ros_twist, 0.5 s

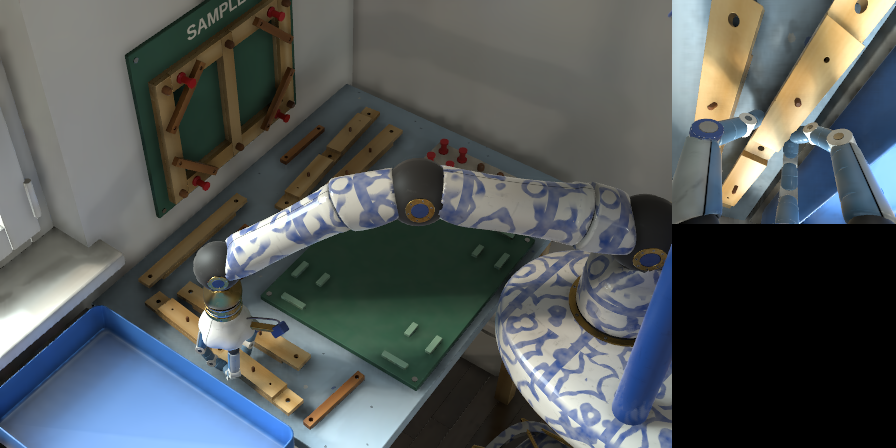R 495 449 14, 0 0 -100, -9 100 0, 24, tips 0 -32 146, 4 13 140, -6 13 140. Base. Camera -308 980 1352, 50 -48 -72, -70 -72 0

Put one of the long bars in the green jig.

twist: {linear: {x: -0.066, y: -0.142, z: 0.092}, angular: {x: -0.09, y: 0.00, z: -0.64}}
gripper: {position: 0.009}
thumb: {thumb_x: 0.000, thumb_y: 0.000, thumb_z: 0.000}
index: {index_x: 0.000, index_y: 0.000, index_z: 0.000}
middle: {middle_x: 0.000, middle_y: 0.000, middle_z: 0.000}
cmd_vel: {linear: {x: 0.000, y: 0.000}, angular: {z: 0.000}}
